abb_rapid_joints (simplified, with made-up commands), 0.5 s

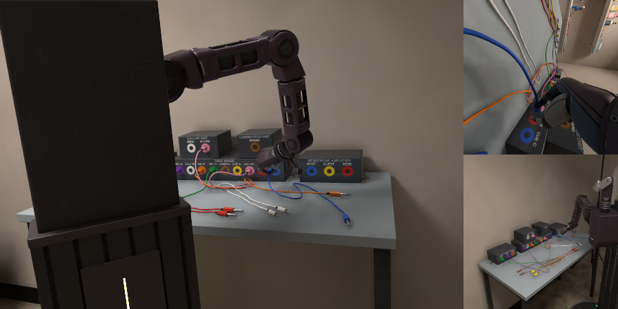R joints 9 106 -90 95 71 55 -50, 258 -534 62, 66 -43 -62, 55 84 1, 3, tips 12 28 104, 13 50 105, 6 38 53, -9 36 47, -18 35 43. Torso joints 646. Base. Camera -804 58 363, 90 -39 -19, -41 -91 -8
MoveAbsJ [8.7,106.0,-90.4,95.5,70.7,55.1,-49.9], v10, fine, tool0;
g_MoveTo 2.9;
Set_thumb [12.4,28.4,104.1];
Set_index [13.2,49.7,105.1];
Set_middle [5.7,38.0,52.8];
Set_ring [-8.9,35.7,47.1];
Set_little [-18.5,35.4,42.9];
Set_torso [645.7];
Set_base [0.0,0.0,0.0];

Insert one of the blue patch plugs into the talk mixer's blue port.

MoveAbsJ [11.5,102.0,-87.6,92.9,79.7,47.9,-51.7], v100, fine, tool0;
g_MoveTo 0.0;
Set_thumb [14.5,50.3,95.1];
Set_index [17.6,27.7,95.2];
Set_middle [5.7,38.1,52.8];
Set_ring [-9.0,35.8,46.9];
Set_little [-17.8,34.6,42.7];
